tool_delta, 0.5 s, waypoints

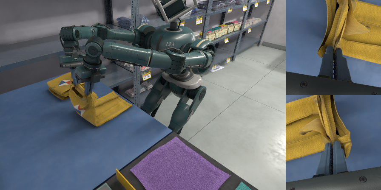R -303 437 756, 3 96 -28, -75 -16 -64, 3. L -233 439 679, -28 96 6, 70 17 70, 4. Base. Camera 1416, 0 56 83, 100 0 0

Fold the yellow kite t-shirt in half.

R499492503499500500497 L499507502501500500496 B500500500
